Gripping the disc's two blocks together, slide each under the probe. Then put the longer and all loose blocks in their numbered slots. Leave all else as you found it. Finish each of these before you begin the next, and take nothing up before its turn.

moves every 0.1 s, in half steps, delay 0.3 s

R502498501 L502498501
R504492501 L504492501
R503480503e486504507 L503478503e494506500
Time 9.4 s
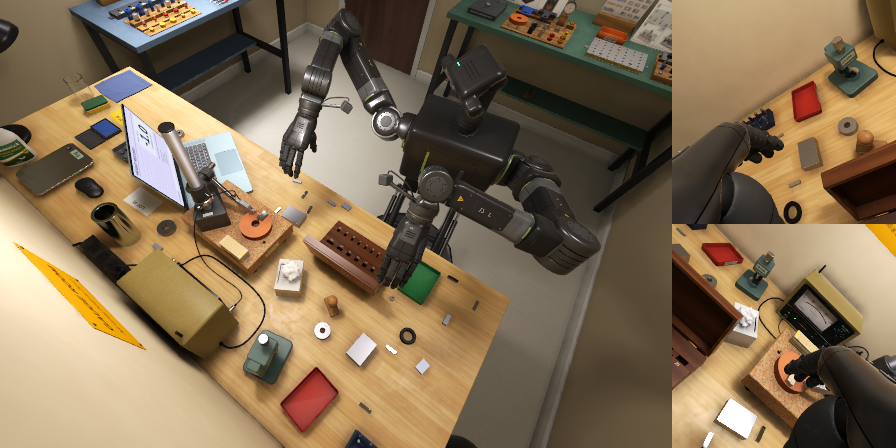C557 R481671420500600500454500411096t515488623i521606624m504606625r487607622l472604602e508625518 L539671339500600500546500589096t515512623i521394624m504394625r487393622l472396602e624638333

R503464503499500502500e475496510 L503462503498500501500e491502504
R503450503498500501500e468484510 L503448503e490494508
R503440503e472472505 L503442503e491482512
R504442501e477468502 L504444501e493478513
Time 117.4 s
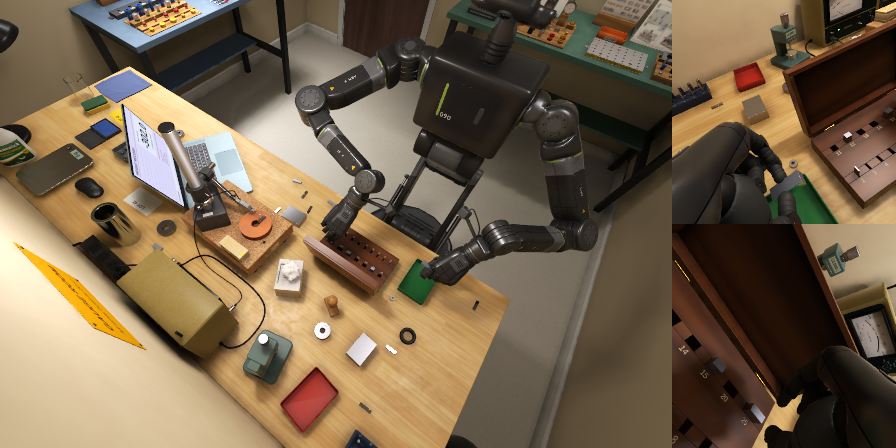C557 R505713383471594519454504411010t515529624i515565625m506543574r490540565l479539559e485652460 L572705351471592527570502572003t518466606i518443608m507455563r490458556l478458551e677686372

R529462509503460488500 L478484538514462502500
R530462508502460489500 L476486542516464505500t499495498r500499499
R530462508501458487500 L474484543520466510500
R530462508502458486500e490470520 L476484545522470516500
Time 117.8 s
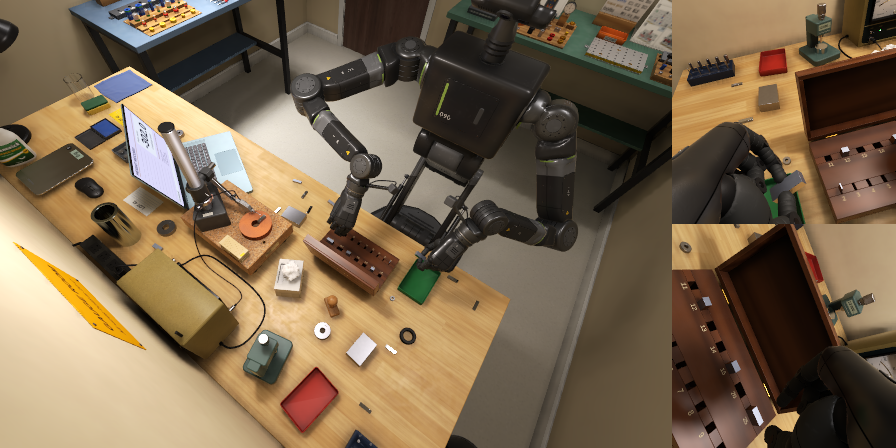C557 R510705384474595514482509402010t515529624i516565625m506543574r490540566l479539560e482646466 L567702358463589526547495588003t518466606i518443608m507455563r490458556l478458551e668693376

R530462508503460488500 L476486542522478524500
R530462508503460488500 L478488541522486531500
R533464508503458488500 L480490537521492536500
R532464507503458488500 L480490534520496538500
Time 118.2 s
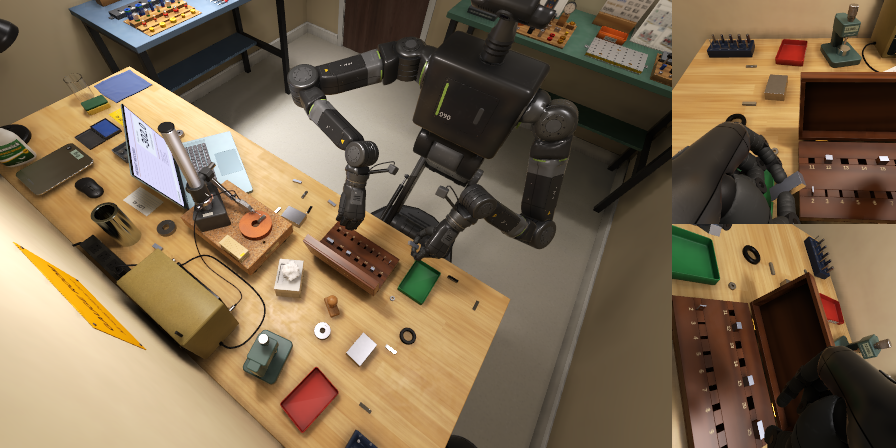C557 R516698385478597508510511401010t515529624i516565625m506543574r490540566l479539560e480642471 L562699366451583527527485595003t517466606i518443608m507455563r490457556l478458551e659700382

R532464507503460488500 L481492531518500539500
R532462507503460488500 L479492532518500539500
R532464507503458488500 L481492531518500539500
R532464507503458488500 L479492532518500539500
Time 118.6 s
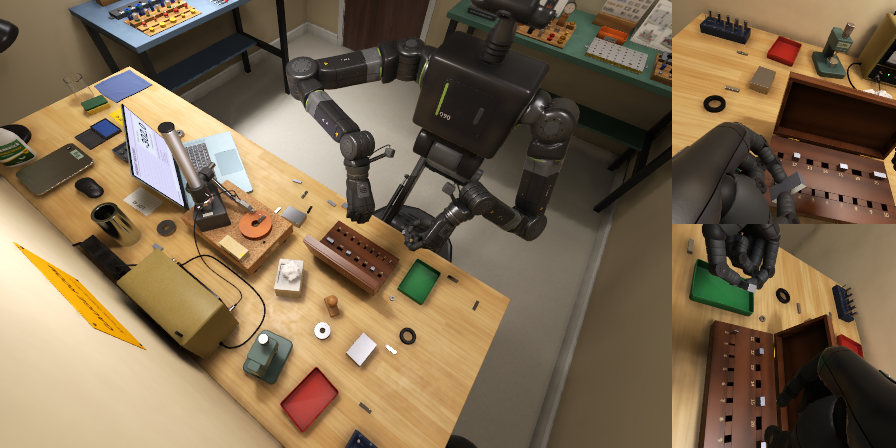C557 R522692387484599505538511408010t515529624i516565625m506543574r490540566l479539560e479638472 L557697373433566534524477594003t517466606i518443608m507455563r490457556l478458551e660705393

R532466507503458488500 L478494531518500539500
R532466507503460488500 L477494529518500539500
R532466507503460488500 L475492530518500539500
R531468505503462488500 L472494530520498538500
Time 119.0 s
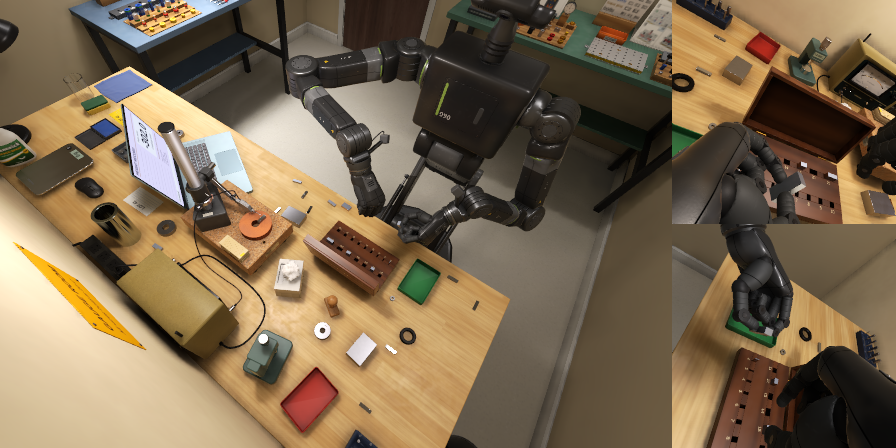C557 R529685388491600504563509423010t515529624i516565625m506543574r490540566l479539560e479636471 L552695380419542541531472591003t517466606i518443608m507455563r490457556l478458551e664708405

R525474504503470490500e506496478 L460490534517498534500
R517482503503478493500 L449488535514500529500e470506524
R507490503 L449486532507500517500e467504502
R503496500499496498500 L458488523e471504491
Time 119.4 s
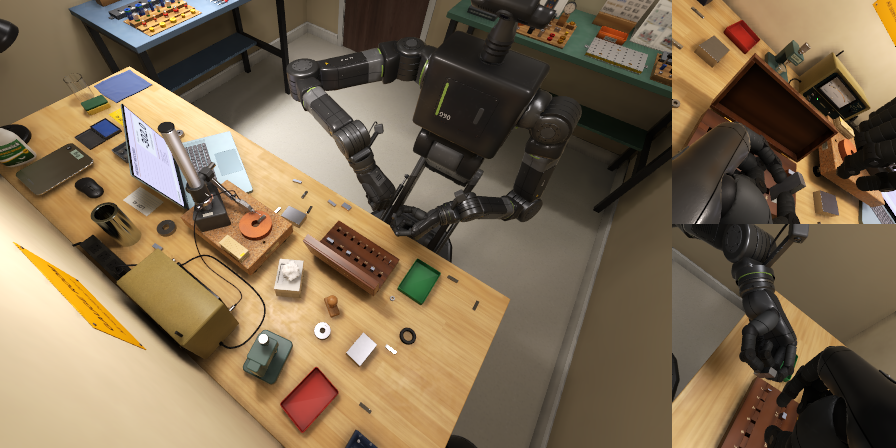C557 R535678389498600504581504442010t515529624i516565625m506543574r490540566l479539560e480636467 L547693386411515544538469587003t517466606i518443608m507455563r490457556l478458551e666709415

L477492512e480502492
R502498499500500500500
L500498500500500500500
hold
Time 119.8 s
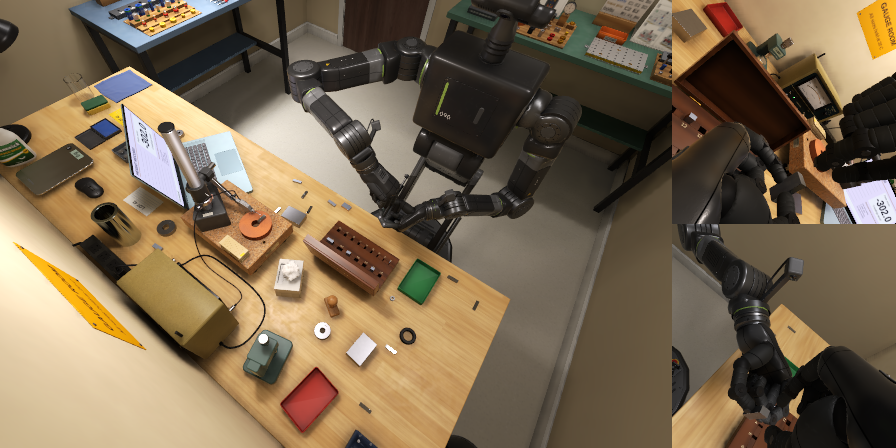C557 R537676389501600505587502451010t515529624i516565625m506543574r490540566l479539560e480636465 L537690392410500544542469585003t517466606i518443608m507455563r490457556l478458551e660710417

hold
hold
hold
L502500499
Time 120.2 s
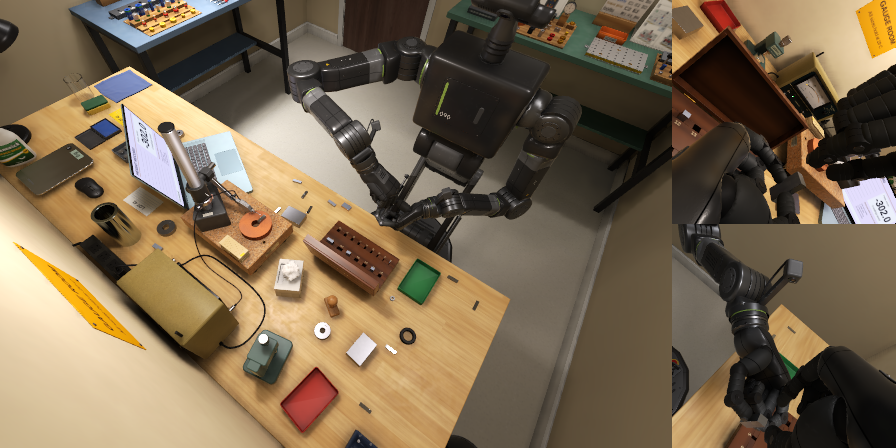C557 R537676389501600505587502451010t515529624i516565625m506543574r490540566l479539560e480636465 L536690393410500544542469585003t517466606i518443608m507455563r490457556l478458551e659710417

hold
hold
L502498499
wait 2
R500508503497502502500
R502518506494504502500
R501526509492504503500
R501526509492504503500
R501522504 Lt502495498
R502518503t500502500i500497500
